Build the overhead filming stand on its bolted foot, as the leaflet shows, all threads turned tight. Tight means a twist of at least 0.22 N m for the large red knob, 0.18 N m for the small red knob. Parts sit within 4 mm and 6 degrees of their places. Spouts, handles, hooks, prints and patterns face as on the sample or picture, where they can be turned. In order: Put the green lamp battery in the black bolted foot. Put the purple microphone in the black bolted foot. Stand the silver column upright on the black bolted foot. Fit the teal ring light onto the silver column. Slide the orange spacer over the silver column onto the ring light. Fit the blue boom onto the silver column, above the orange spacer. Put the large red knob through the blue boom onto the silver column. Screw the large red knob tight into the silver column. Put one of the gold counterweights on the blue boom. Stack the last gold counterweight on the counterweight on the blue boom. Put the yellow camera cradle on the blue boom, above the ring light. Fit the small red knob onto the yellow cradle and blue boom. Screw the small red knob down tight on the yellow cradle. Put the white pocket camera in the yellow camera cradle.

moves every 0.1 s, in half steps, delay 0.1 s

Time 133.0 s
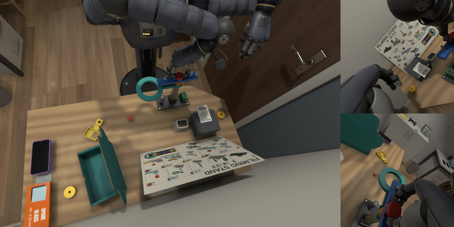C567 R522632347502600500402502483029t516523625i524568626m506567625r490543556l478542551e470570357 L581612368500600500511500599043t514482624i524424626m506424625r490460566l478461559e627610442

R500500500498406499500t500494500i500508500m500507500r500499501l500499501
R499498502498394499500t500497500i500506500m500506500r500499502l501498503
R499498502498392499500t500499500i500503500r500498506l501498505e435482488
R498500499498392499500r500499504l500500504
R498500499498392499500r500497504l500500503
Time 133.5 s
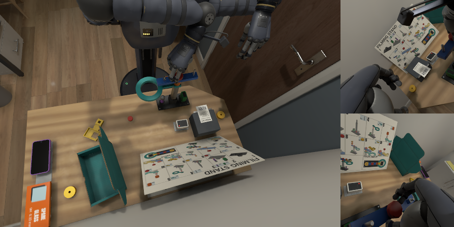C567 R523632347502600500449501414042t515518625i524576626m506575625r490542559l479540554e458568352 L581612368500600500511500599043t514482624i524424626m506424625r490460566l478461559e627610442

R498500499497392501500r500498504
R498500499497392501500l500500502
R500500500500392500500i500499499
R500500500500394500500r500501501l500500502
R498500499498398499500r500501501
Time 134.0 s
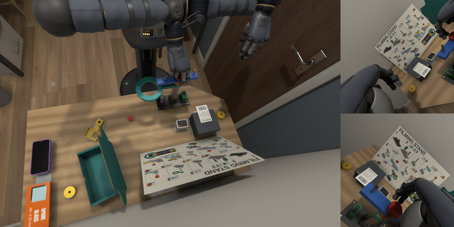C567 R522632347501600500547500412042t515519625i524575626m506575625r490539564l478540558e433577342 L581612368500600500511500599043t514482624i524424626m506424625r490460566l478461559e627610442

R498500499498400499500r500501501e439570475
R500502500500404500500
R501502498500408500500e478558483
R501500498500408500500
R500500500500404500500
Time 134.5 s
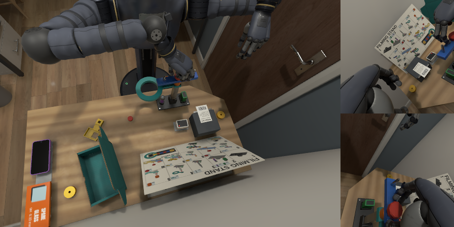C567 R522632347501600500599499484041t515519625i524575625m506575625r490540566l478540559e420595335 L581612368500600500511500599043t514482624i524424626m506424625r490460566l478461559e627610442

R500502500498400499500e545560478
R501500498498396499500
R502500501498392499500
R501500503498390499500e592524495
R500500500498390499500
